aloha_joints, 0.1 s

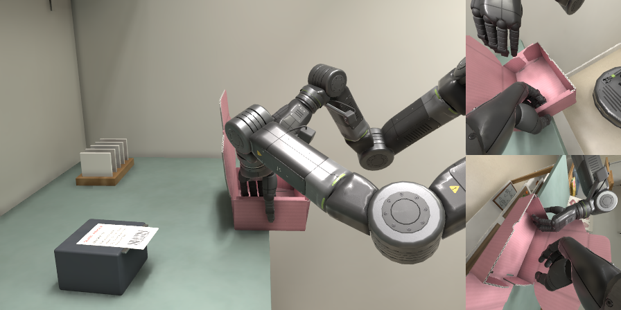R joints 46 22 -26 117 39 -91 -48, 531 -128 923, 60 -25 -76, 23 96 -13, 19, tips 15 30 124, 21 65 126, 1 62 125, -12 60 120, -28 64 109. L joints 63 15 -44 74 73 -93 -38, 519 42 836, -15 10 -98, -10 99 12, 12, tips 16 -35 124, 22 -62 125, 4 -63 124, -12 -63 121, -28 -61 109. Torso joints 232. Base. Camera 472 853 1200, 15 -95 -28, -99 -15 -1
[1.096, 0.258, -0.767, 1.295, 1.275, -1.618, -0.662, 0.13, 0.016, -0.035, 0.124, 0.022, -0.062, 0.125, 0.004, -0.063, 0.124, -0.012, -0.063, 0.121, -0.028, -0.061, 0.109, 0.798, 0.390, -0.451, 2.038, 0.673, -1.591, -0.843, 0.19, 0.015, 0.030, 0.124, 0.021, 0.065, 0.126, 0.001, 0.062, 0.125, -0.012, 0.060, 0.120, -0.028, 0.064, 0.109, 0.232, 0.000, 0.000, 0.000]

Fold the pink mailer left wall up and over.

[1.095, 0.258, -0.768, 1.295, 1.274, -1.617, -0.663, 0.01, 0.016, -0.042, 0.121, 0.021, -0.057, 0.123, 0.004, -0.059, 0.123, -0.012, -0.062, 0.121, -0.028, -0.061, 0.109, 0.845, 0.369, -0.434, 2.041, 0.690, -1.655, -0.833, 0.50, 0.015, 0.014, 0.124, 0.021, 0.080, 0.126, 0.003, 0.077, 0.126, -0.013, 0.079, 0.122, -0.028, 0.080, 0.110, 0.232, 0.000, 0.000, 0.000]
